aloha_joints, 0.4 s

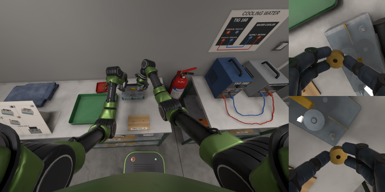R joints -18 41 57 34 -110 75, 640 13 995, 6 -6 -100, 67 -74 9, 17, tips 0 -17 144, 12 16 146, -12 17 146. L joints -3 23 89 14 -80 157, 642 173 1004, -9 4 -100, 88 -46 -9, 16, tips 0 17 143, 12 -16 146, -12 -16 146. Torso joints 727. Base. Head 0 57. Camera 106 2 1719, 54 0 -84, 0 -100 0
[-0.050, 0.410, 1.549, 0.243, -1.400, 2.742, 0.13, 0.000, 0.017, 0.143, 0.012, -0.016, 0.146, -0.012, -0.016, 0.146, -0.317, 0.722, 0.996, 0.595, -1.920, 1.304, 0.13, 0.000, -0.017, 0.144, 0.012, 0.016, 0.146, -0.012, 0.017, 0.146, 0.727, 0.000, 0.000, 0.000, 0.001, 0.996]

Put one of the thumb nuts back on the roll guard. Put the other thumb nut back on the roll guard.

[-0.042, 0.529, 1.317, 0.213, -1.269, 2.779, 0.01, 0.000, -0.008, 0.131, 0.012, 0.006, 0.136, -0.012, 0.007, 0.136, -0.326, 0.724, 0.977, 0.587, -1.918, 1.280, 0.02, 0.000, -0.003, 0.139, 0.012, 0.005, 0.142, -0.012, 0.004, 0.141, 0.727, 0.000, 0.000, 0.000, -0.002, 0.994]
